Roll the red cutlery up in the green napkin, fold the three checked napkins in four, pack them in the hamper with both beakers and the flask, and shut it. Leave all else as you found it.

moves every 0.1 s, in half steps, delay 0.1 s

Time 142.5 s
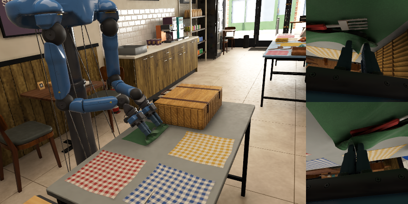C520 R481652541558575468548500587014e368602556 L497653573557576468548500588029e420601659

hold
hold
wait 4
R493490503 L493488505
R486478507 L484478509
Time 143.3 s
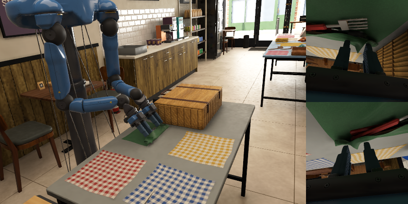C520 R481651541558575468549500587030e367602555 L497653573557576468548500588030e420601659

R472468515501500504500 L472468517502500502500
R459464520504500509503 L462464523505500507503
R448474524509500516500 L455472529511500517500
R441486526513500523504 L450482534515500526504
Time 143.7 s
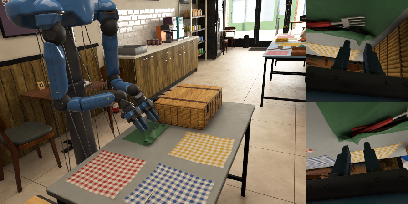C520 R475645544555578470548500587030e363601555 L491647577555578470548500587030e418601663

R437494528517500528500 L449490536514500530500
R439496526516500530500 L452494535515500528500
R448498522513500525500 L458494532515500524500
R457498520510500521500 L466494526512500521500
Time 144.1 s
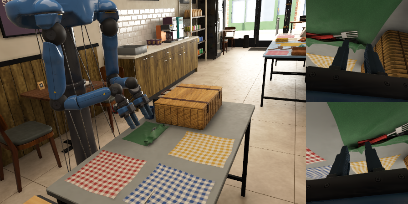C520 R462643550539590479548500588034e360601555 L480644585539590478548500587034e416600665

R468498514507500516503 L476496517507500516500
R480498508506500509500 L483498511506500509503
R491498504503500505500 L492498507503500505500
R496500501
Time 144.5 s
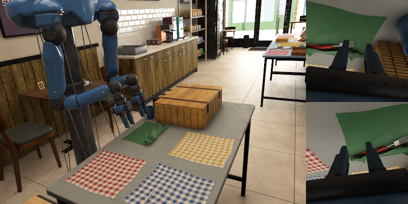C520 R455643553528595485548500588037e360601555 L474643589528595485549500587034e416600665

L500500500
hold
hold
hold
R511502496503500505500 L507502495503500503500
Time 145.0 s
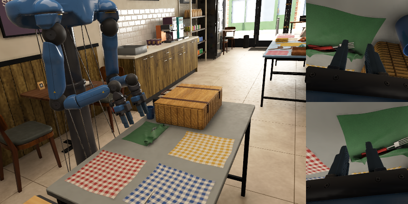C520 R454643553527595485548500588037e360601554 L474643589527595485549500587037e416600665

R522504490505500507497 L516504491505500507497
R536506483508500512500 L528506485506500511500
R546508477508500518500 L539508480509500516500
R559510472512500523500 L549510473512500521495
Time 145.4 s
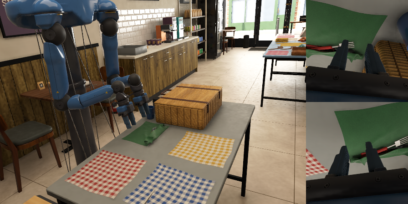C520 R459644551522597488548500588037e367602556 L477644587522597488549500587036e419601659

R568510467513500525495 L556510469513500523495
R573510466515502526500 L560510466515500526500
R571510466515500526500 L560510466515500526500
R568510467513500525500 L558508467513500525500
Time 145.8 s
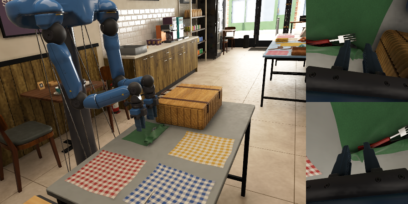C520 R475646543501600500549500587029e399598552 L491646580502600499549500587029e439600636

R562512470512500523497 L555510471512498523497
R543522479509500516500 L541518478510500519500
R523532488506500509500 L528526485508500512500
R509534496 L514528493
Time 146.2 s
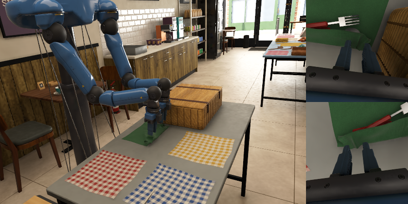C520 R486650538486599508548500587026e416591548 L501649574487599507549500587026e451595625

R502528500 L502526498500500500500
R500524502 L498524502
R500520500 L500520500
R500512500
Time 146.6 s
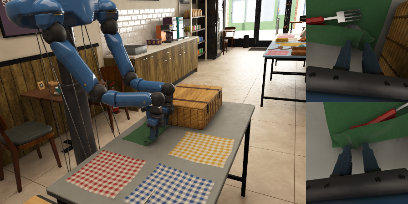C520 R488656537485598509549500587026e419589547 L503655573485598509549500587026e454593623

hold
L500500500
hold
hold
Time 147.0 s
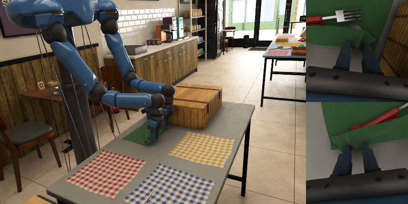C520 R488658537485598509549500587026e419589547 L503657573485598509549500587026e454593623

hold
R500500500500500500494 L500500500500500500493
hold
hold
hold
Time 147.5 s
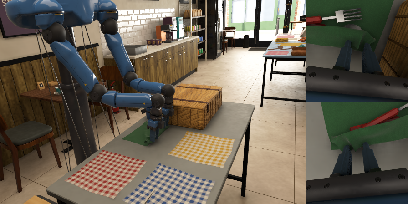C520 R488658537485598509549500587026e419589547 L503657573485598509549500587026e454593623

hold
hold
hold
hold
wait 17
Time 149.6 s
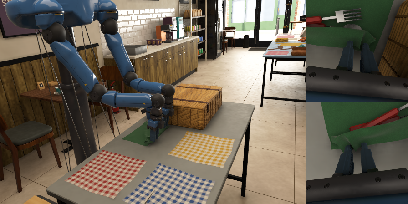C520 R488658537485598509549500587020e419589547 L503657573485598509549500587019e454593623

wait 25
R500498500500500500493 L500498500500500500494
hold
L500500500
R498500500500500500504
hold
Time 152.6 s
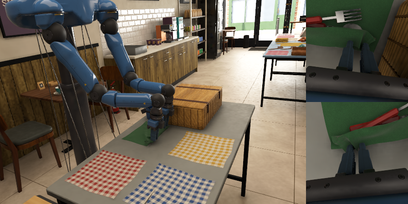C520 R488658537485598509549500587013e419589547 L503657573485598509549500587015e454593623

hold
R500500500500500500493 L500498500500500500494
R500500500500500500493 L500498500500500500494
R500498502500500500493 L500500500500500500495
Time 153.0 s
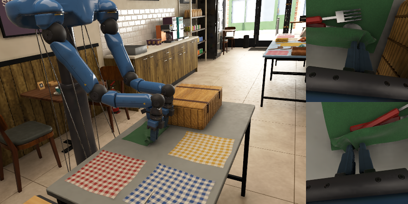C520 R488658537485598509549500587014e419589547 L503657573485598509549500587004e454593623

hold
R500500500
R500500500500500500495
hold
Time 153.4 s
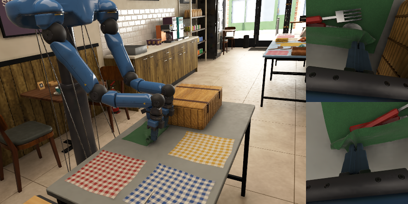C520 R488658537485598509549500587002e419589547 L503657573485598509549500587002e454593623

hold
hold
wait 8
R498492500497500495500 L498492502497500495500
R498484502494500489500 L496484501494500489500
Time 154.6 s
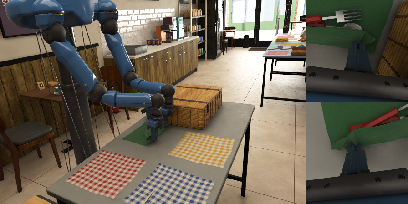C520 R488658537485598509549500587002e419589547 L503657573485598509549500587002e454593623

R495478505493500486500 L492482500493500486500
R493478505491500486500 L491480502491500484500
R491480504490500481500 L491482504490500481500
R491484506488500479500 L491486504488500479500
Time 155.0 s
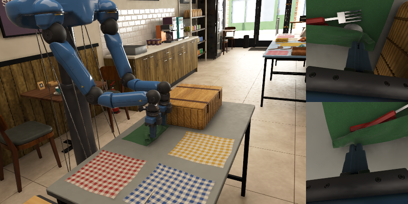C520 R487654538494600503549500587002e411593549 L502653573495600503548500587002e448596628

R488488508487500477500 L491490504487500477500
R488488508487500475500 L491490506487500475500
R487488505488500477500 L489490506488500477500
R489490506490500481500 L491492504490500481500
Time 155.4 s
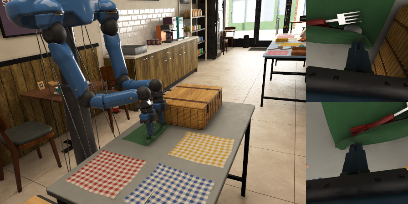C520 R484651539512599494549500587002e398598553 L500651574512599494548500587002e438600636

R495496503492500488500 L496496501492500488500
hold
R500500500
R500500500
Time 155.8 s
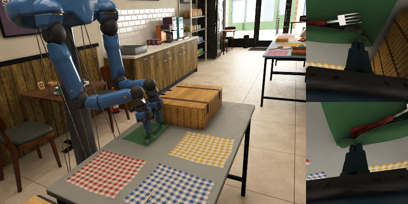C520 R483649540522597488548500587002e391600554 L499649575522597488548500588002e433601641

hold
hold
hold
hold
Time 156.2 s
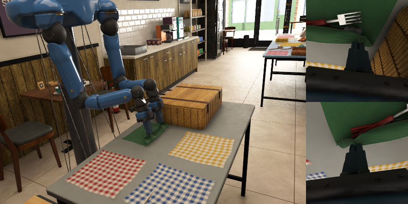C520 R483649540521597488548500587002e391600554 L499650575522597488548500588002e433601641

hold
hold
hold
hold
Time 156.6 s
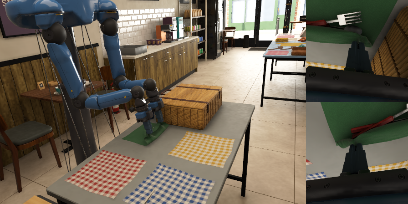C520 R483649540521597488548500587002e391600554 L499650575522597488548500588002e433601641

hold
hold
hold
hold
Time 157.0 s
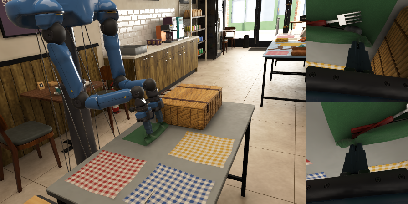C520 R483649540521597488548500587002e391600554 L499650575522597488548500588002e433601641

hold
hold
hold
hold
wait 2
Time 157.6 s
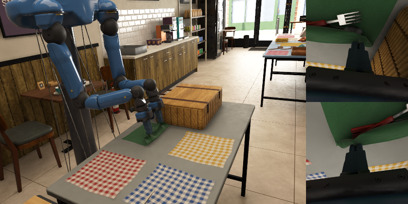C520 R483649540521597488548500587002e391600554 L499650575522597488548500588002e433601641

hold
hold
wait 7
R493500503496500491500 L495500503497500493500
R489502506491500484500 L489500506493500486500
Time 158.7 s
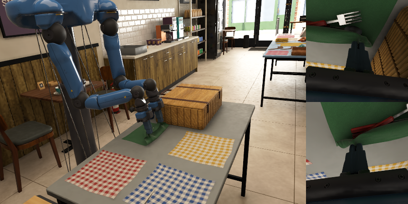C520 R483649540522597488549500587002e391600554 L499650575522597488548500588002e433601641

R486500509490500479500 L486500507490500481500
R483498511488500479500 L486500509488500479500
R484502509488500479500 L486500507488500479500
R486506507488500477500 L489502506488500479500
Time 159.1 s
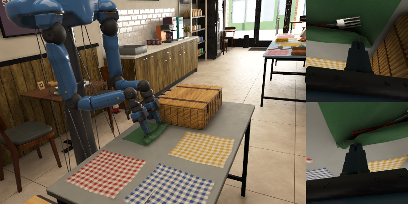C520 R480650542536591480549500587002e380602556 L496650577536591481548500588002e426602649

R489510506488500479500 L489508506488502479500
R489512506490500479500 L491510506488502479500
R491512506490500479500 L491510504488500479500
R491514506490500481500 L491510504488498479500
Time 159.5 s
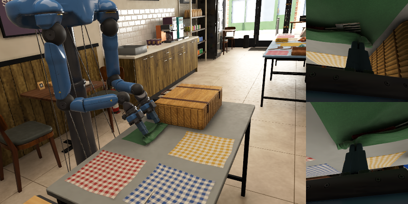C520 R477652543550582473549499587002e369602556 L494651578549583472549500587002e419601658

R491514506489500483500 L492510507490500481500
R491510504491500486500 L493508505493500486500
R495506503496500491500 L496506501496500491500
hold
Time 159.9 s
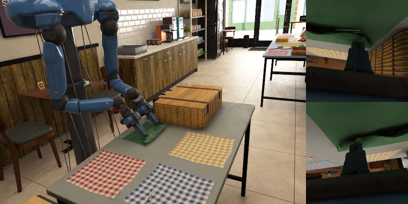C520 R475655544559573467549500587002e362601554 L492653579559574467548500588002e416600665

L500500500
hold
hold
hold
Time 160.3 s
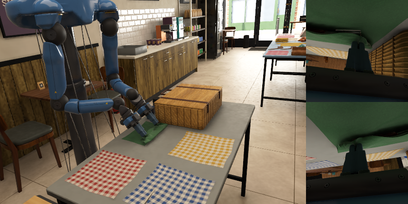C520 R475655544560573467549500587002e361601554 L492654579560573467549500587002e416600666

hold
hold
hold
hold
hold
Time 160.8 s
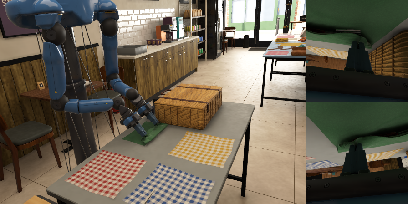C520 R475655544560573467549500587002e361601554 L492654579560573467549500587002e416600666

hold
hold
hold
hold
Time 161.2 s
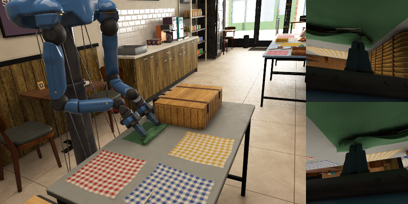C520 R475655544560573467549500587002e361601554 L492654579560573467549500587002e416600666

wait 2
R496492499499500496500 L499494504497500497500
R492486498495500493500 L497490505495500493500
R490486498494500491500 L496488507494500489500
R490486498494500489500 L496486507494500489500
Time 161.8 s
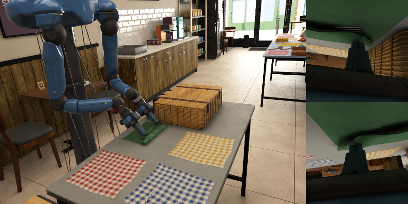C520 R474653544562571466549500587002e359601554 L492653579562571466548500587002e415600668

R491486496496500491500 L496488507496500491500
R491488496495500493500 L498490508497500493500
L501494506499500496500
hold
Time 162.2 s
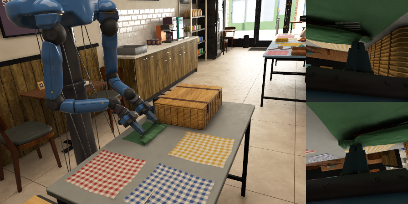C520 R473650544567565464548499588002e355600553 L491650580566565462549501587002e414599671

R497500495
L501502506502498498500
hold
hold
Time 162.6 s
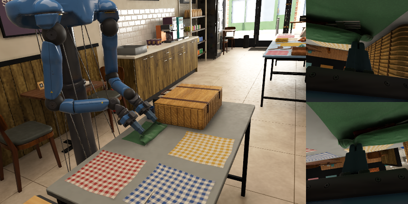C520 R473650544568564464548499588002e355600553 L491649580567564462549501587002e413599672

hold
R495502497496502499500 L499502506500498498500
R492502500497502497500 L495502505501498496500
R491504504497502497500 L491502504501500496500
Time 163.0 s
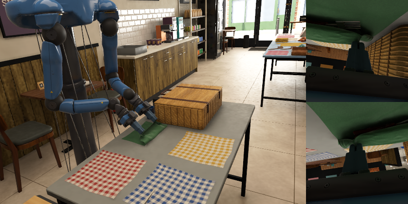C520 R472650544568564464548499588002e355600553 L490650580567564462549501587002e414599672

R493502505497502497524 L491502504499500496524
hold
hold
hold
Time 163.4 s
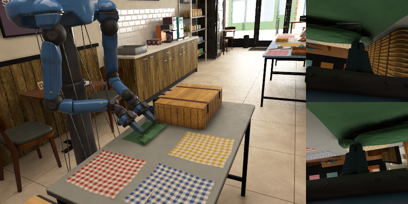C520 R471650545569562462549499587002e354600552 L489650581569561461549500587002e414598674

R500500500
hold
hold
hold
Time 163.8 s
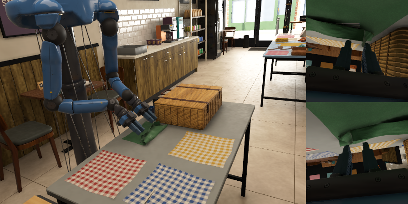C520 R471650545569562462549500587026e354600552 L489650581569561461549500587026e414598674

hold
hold
hold
R491496504501500504500 L492496507503500505500
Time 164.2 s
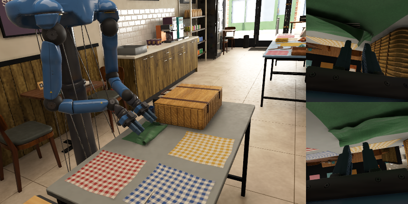C520 R471650545569562462549500587026e354600552 L489650581569561461549500587026e414598674

R479490510504500509500 L481490512506500509500
R468488514509500516500 L472488519509500516500
R462488516512500521503 L469488522512500521503
R462492516513500525500 L469490520515500526500
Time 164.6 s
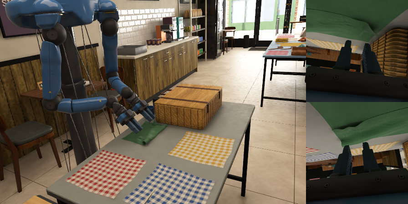C520 R467649547564568464549500587026e352599551 L485648583564568464549500587026e413597676

R464496515515500526505 L472496519515500526505
R467496513515500526500 L476498517515500526500
R467498513515500528507 L476500517515500528500
R468498516515500528500 L476498515515500526500
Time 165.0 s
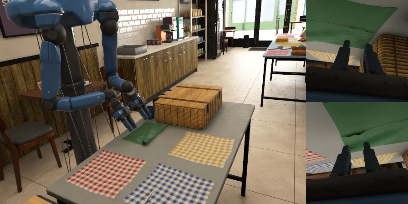C520 R459647551550582472549500587031e351599551 L479647588550582473549500587031e412598675

R468498516513500525500 L476498515513500523503
R473498513512500521500 L479498514512500521500
R478498508511500517500 L483500513510498519500
R485498505507500514500 L488500508507498514500
